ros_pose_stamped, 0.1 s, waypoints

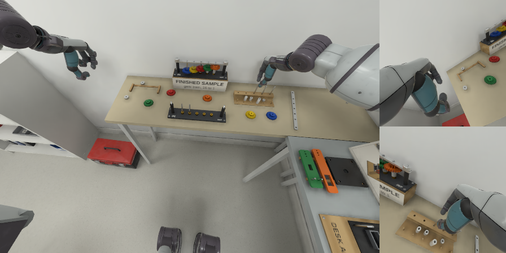R 818 -251 108, 4 9 -99, 100 6 5, 6, tips 22 39 153, 24 77 155, 9 54 93. L 639 490 206, 1 1 -100, -100 -5 -1, 18, tips 24 -31 133, 26 -85 136, 9 -54 93. Base. Camera 205 11 576, 53 8 -84, 15 -99 0
right_pose: {position: {x: 0.8180, y: -0.2508, z: 0.1082}, orientation: {x: -0.684, y: -0.728, z: -0.049, w: 0.016}}
right_gripper: {position: 0.0062}
right_thumb: {thumb_x: 0.0215, thumb_y: 0.0390, thumb_z: 0.1532}
right_index: {index_x: 0.0236, index_y: 0.0770, index_z: 0.1553}
right_middle: {middle_x: 0.0089, middle_y: 0.0542, middle_z: 0.0928}
left_pose: {position: {x: 0.6389, y: 0.4901, z: 0.2059}, orientation: {x: -0.726, y: 0.688, z: 0.000, w: 0.006}}
left_gripper: {position: 0.0177}
left_thumb: {thumb_x: 0.0242, thumb_y: -0.0314, thumb_z: 0.1330}
left_index: {index_x: 0.0257, index_y: -0.0847, index_z: 0.1356}
left_middle: {middle_x: 0.0087, middle_y: -0.0542, middle_z: 0.0927}
base: {forward: 0.0000, left: 0.0000, turn_left: 0.000}

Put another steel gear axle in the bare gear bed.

right_pose: {position: {x: 0.8179, y: -0.2506, z: 0.0932}, orientation: {x: -0.684, y: -0.727, z: -0.051, w: 0.014}}
right_gripper: {position: 0.0054}
right_thumb: {thumb_x: 0.0215, thumb_y: 0.0378, thumb_z: 0.1528}
right_index: {index_x: 0.0236, index_y: 0.0768, index_z: 0.1552}
right_middle: {middle_x: 0.0089, middle_y: 0.0545, middle_z: 0.0923}
left_pose: {position: {x: 0.6397, y: 0.4891, z: 0.2056}, orientation: {x: -0.726, y: 0.688, z: 0.000, w: 0.005}}
left_gripper: {position: 0.0178}
left_thumb: {thumb_x: 0.0241, thumb_y: -0.0320, thumb_z: 0.1322}
left_index: {index_x: 0.0257, index_y: -0.0848, index_z: 0.1356}
left_middle: {middle_x: 0.0091, middle_y: -0.0546, middle_z: 0.0927}
base: {forward: 0.0002, left: -0.0001, turn_left: 0.000}
